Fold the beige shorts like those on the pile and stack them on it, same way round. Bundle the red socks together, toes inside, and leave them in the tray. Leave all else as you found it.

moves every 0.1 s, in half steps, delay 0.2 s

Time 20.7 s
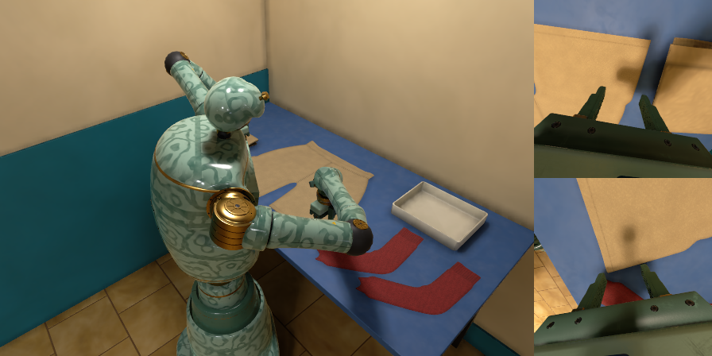C537 R544733480500600500576500565060e551670408 L459722594504600503442500582060e411613575

R500510500 L456532474496490505500e490508497
R500508500 L461528478497492503500
R498506499 L469524480497492503500
R498504499 L481512488
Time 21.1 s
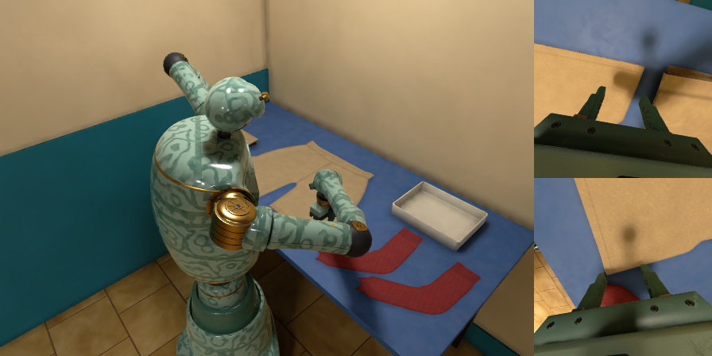C537 R544735480500600500576500565060e551672409 L450729589501600501437500577060e409614574

L494504494
hold
hold
hold
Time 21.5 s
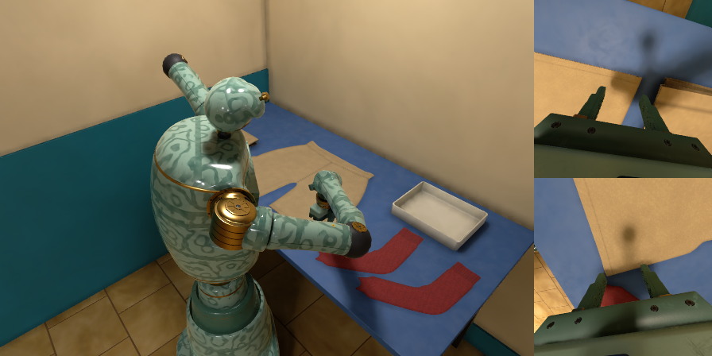C537 R544736480500600500576500565060e551672409 L447730587500600500435500576060e409615574

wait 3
L499498502
hold
L500500500
hold
R500502500 L501504498
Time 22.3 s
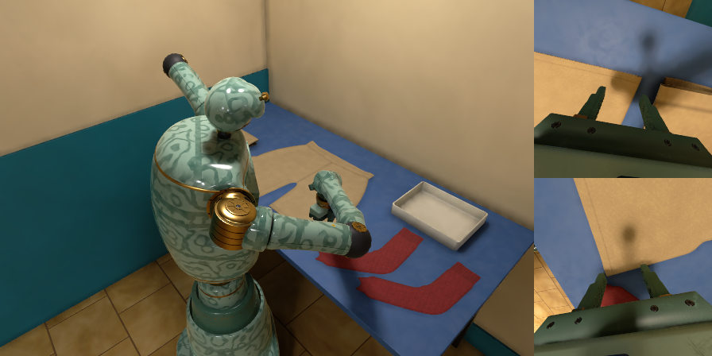C537 R544735480500600500576500565060e551672409 L447730587500600500435500576060e409614575

R500506500 L501512498
R500512500 L499522496
R502516501502502501500 L499530496
R501520502 L497534495
